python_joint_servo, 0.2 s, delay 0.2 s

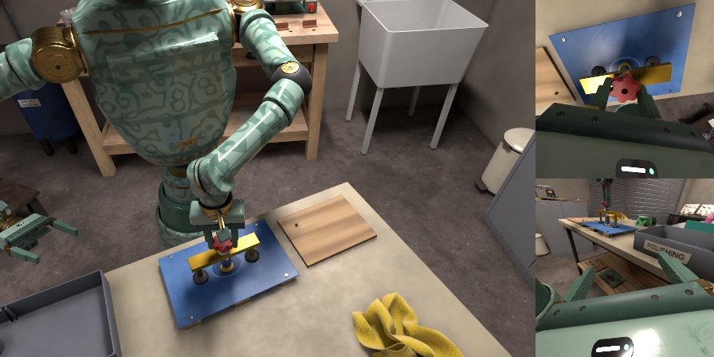R joints -1 78 -70 83 15 88 144, 267 -404 842, 71 70 -7, 69 -67 28, 110. L joints 90 1 -101 66 -119 93 15, 511 -24 923, 0 0 -100, -38 -92 0, 44. Torso joints 351. Base. Camera 1001 -131 1586, -66 30 -69, 43 90 -2
right.servo_j([-0.017, 1.367, -1.220, 1.452, 0.256, 1.537, 2.512])
right.gripper.move(0.110)
left.servo_j([1.576, 0.024, -1.757, 1.160, -2.076, 1.626, 0.268])
left.gripper.move(0.044)
torso.move(0.351)
base.move(0.000, 0.000, 0.000)

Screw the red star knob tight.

right.servo_j([-0.017, 1.370, -1.219, 1.455, 0.258, 1.535, 2.512])
left.servo_j([1.615, 0.017, -1.820, 1.154, -1.984, 1.572, -0.605])
left.gripper.move(0.034)
